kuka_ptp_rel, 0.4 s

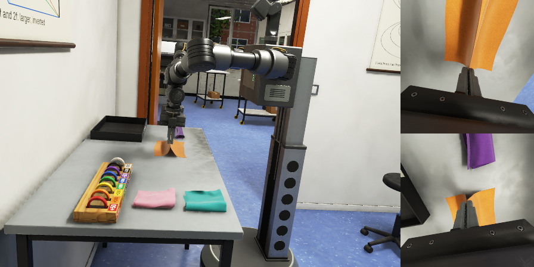R joints 94 4 -114 93 -66 1 91, 500 -45 72, 3 0 -100, -100 3 -3, 2. L joints 95 24 -116 103 -65 -2 76, 507 186 71, 3 0 -100, -100 3 -3, 2. Torso joints 801. Base. Camera 566 1561 464, -13 -96 -25, -99 11 9

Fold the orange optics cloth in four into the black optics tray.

R: PTP_REL {A1 2.57, A2 -0.39, A3 -0.58, A4 -2.98, A5 0.44, A6 1.26, A7 -2.41}
R: GRIP(0.0)
L: PTP_REL {A1 2.56, A2 -0.58, A3 -0.47, A4 -2.76, A5 0.87, A6 1.03, A7 -1.90}
L: GRIP(0.1)
SET_torso({t1 1.6})
